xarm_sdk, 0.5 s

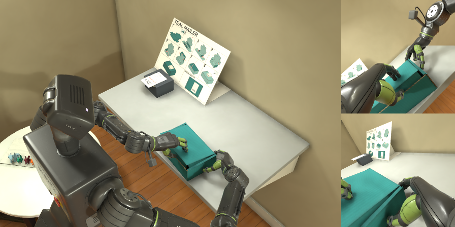R 542 -92 839, -25 71 -66, 94 33 -1, 75, tips 15 2 124, 24 91 125, 6 92 125, -9 40 66, -22 39 59. L 438 1 892, 37 -8 -92, -90 23 -38, 34, tips 15 -34 123, 24 -84 126, 6 -82 125, -10 -41 62, -21 -40 57. Base. Camera -168 -710 2047, 45 55 -70, 77 -64 -1
right.set_servo_cartesian([541.9, -91.7, 839.5, -179.2, -48.7, 108.8])
right.set_gripper_position(660)
right.move_thumb(15.0, 1.8, 124.2)
right.move_index(24.0, 91.2, 124.9)
right.move_middle(6.2, 91.6, 125.3)
right.move_ring(-9.5, 40.3, 65.5)
right.move_little(-21.7, 39.0, 59.2)
left.set_servo_cartesian([438.0, 0.7, 892.2, -157.7, 0.7, -104.2])
left.set_gripper_position(300)
left.move_thumb(15.2, -33.9, 122.9)
left.move_index(23.7, -83.7, 125.6)
left.move_middle(6.3, -82.0, 125.3)
left.move_ring(-9.6, -40.9, 62.0)
left.move_little(-21.3, -40.1, 56.5)
base.move(0.0, 0.0, 0.0)

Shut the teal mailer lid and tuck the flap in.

right.set_servo_cartesian([541.1, -91.8, 840.0, -179.4, -48.7, 108.9])
right.set_gripper_position(651)
right.move_thumb(15.0, 1.6, 123.9)
right.move_index(23.6, 89.3, 125.5)
right.move_middle(6.0, 91.9, 125.3)
right.move_ring(-9.5, 40.2, 65.1)
right.move_little(-21.5, 38.9, 59.2)
left.set_servo_cartesian([432.5, 1.5, 875.1, -168.2, 0.3, -104.4])
left.set_gripper_position(264)
left.move_thumb(15.2, -36.6, 122.6)
left.move_index(23.7, -82.1, 125.6)
left.move_middle(6.3, -78.3, 124.8)
left.move_ring(-9.7, -40.9, 61.8)
left.move_little(-21.4, -40.1, 55.5)
base.move(0.0, 0.1, 0.0)
